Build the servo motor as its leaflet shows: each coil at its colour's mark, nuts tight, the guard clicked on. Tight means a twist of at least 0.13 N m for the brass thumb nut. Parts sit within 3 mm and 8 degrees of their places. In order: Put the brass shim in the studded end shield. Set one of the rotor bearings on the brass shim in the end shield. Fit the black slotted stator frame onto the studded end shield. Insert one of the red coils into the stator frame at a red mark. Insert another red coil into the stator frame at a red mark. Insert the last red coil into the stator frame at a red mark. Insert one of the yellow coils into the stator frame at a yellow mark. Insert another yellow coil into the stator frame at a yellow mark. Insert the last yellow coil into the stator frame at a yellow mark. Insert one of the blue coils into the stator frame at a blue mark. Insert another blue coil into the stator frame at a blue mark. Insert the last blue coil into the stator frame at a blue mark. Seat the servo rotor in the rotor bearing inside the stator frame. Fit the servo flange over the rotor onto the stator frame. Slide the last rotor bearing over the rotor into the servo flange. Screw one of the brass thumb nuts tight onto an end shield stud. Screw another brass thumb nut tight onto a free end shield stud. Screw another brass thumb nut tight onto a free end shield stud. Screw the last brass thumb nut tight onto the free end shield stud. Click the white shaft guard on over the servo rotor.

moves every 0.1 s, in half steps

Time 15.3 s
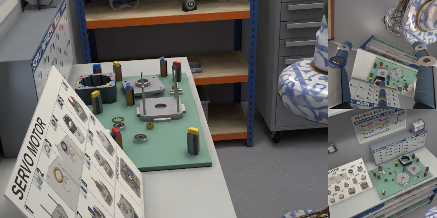C526 R558559623499600500495500400142t500418647i571541647m429541647e637512610

hold
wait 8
R497498498
R484494484500506500500t500506500i495497500m505497500
R468490468500512500500t500512500i490494500m510494500
R451484453500518500500t500511500i490494500m510494500
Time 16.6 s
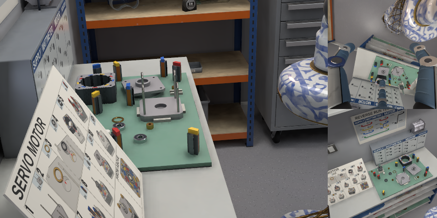C526 R553558618499600501489500401131t500427647i563537647m437537647e634510608

R440480444500522500500t500509499i491495499m509495499
R434480439500522500500t500506500i491495500m509495500
R433480436500522500500t500505500i490495500m510495500
R435478437499524502500t500506500i490494500m510494500
R435478437499524502500t500507500i490494500m510494500
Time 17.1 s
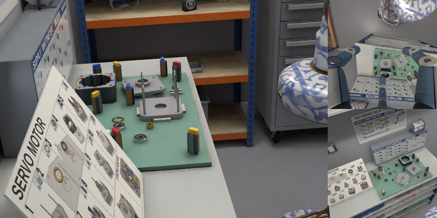C526 R537553603500600501470501405105t500436647i551530647m449530647e616504591

R435478437497522501500t500508500i490494500m510494500
R433478436497522501500t500508500i490494500m510494500
R434480439500524500500t500508500i490494496m510494496
R438482443500522500500t500508500i490494492m510494492
R449486452499518502500t500509500i490494488m510494488
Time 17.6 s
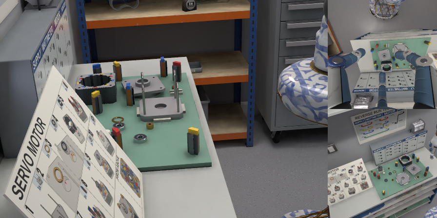C526 R518547585501600501449501414070t500449647i534519642m466519642e594506564

R463490467499512502500t500510498i490494489m510494489
R482494483t500512492i496498494m503498494
R494498494500502500500t500512489i497498497m503498497
Rt500512488i498499499m502499499
Rt500509495m502499499
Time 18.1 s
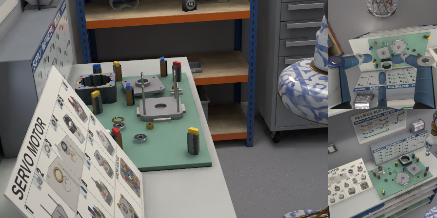C526 R515546582500600501445501416047t500466636i527515633m473515633e589508560

Rt500507499i489494494m511494494
Rt500497501i499500500m501500500
Rt500499498 B502501501
Rt500500498 B508505504
Rt500504498i495497498m505497498 B516510507
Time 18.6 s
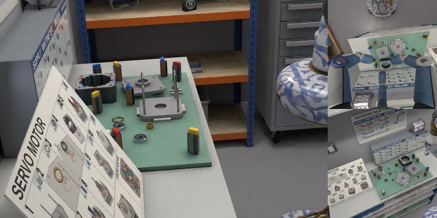C526 R513545580500600500446500416042t500470633i524514632m476514632e588508559

R497500498t500500499i501500500m499500500 B525514511
Rt500500499 B532518514
B536521517
B539523518
B541524519
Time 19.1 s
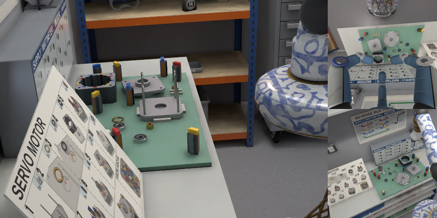C526 R494545563500600501451501413041t500471632i525514632m475514632e571508548

B540524518
B537522517
B533519515
B526515512
B518510508
